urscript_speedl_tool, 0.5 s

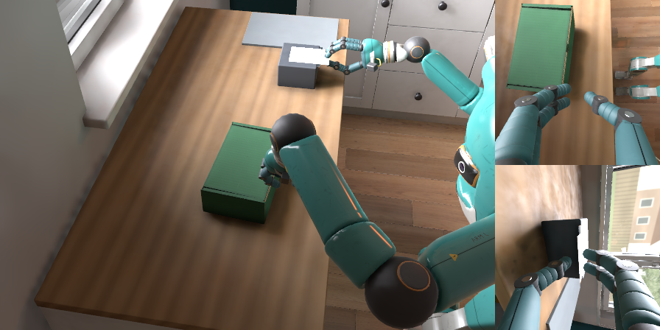R 230 878 1310, -96 21 16, -21 -98 4, 17, tips 0 -18 145, 12 16 146, -12 16 146. L 71 796 752, 1 90 43, 97 8 -21, 20, tips 0 19 145, 12 -18 146, -12 -18 147. Base. Camera 951, -1 71 71, 100 1 0

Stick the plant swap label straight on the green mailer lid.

speedl(in_tool([0.000, 0.003, 0.014, 0.00, 0.00, 0.00]), a=5) # right
rq_move(219) # right
set_thumb([0.000, 0.000, 0.000]) # right
set_index([0.000, 0.000, 0.000]) # right
set_middle([0.000, 0.000, 0.000]) # right
speedl(in_tool([0.000, 0.000, 0.000, 0.00, 0.00, 0.00]), a=5) # left
rq_move(214) # left
set_thumb([0.000, 0.000, 0.000]) # left
set_index([0.000, 0.000, 0.000]) # left
set_middle([0.000, 0.000, 0.000]) # left
set_base([0.000, 0.000, 0.000])
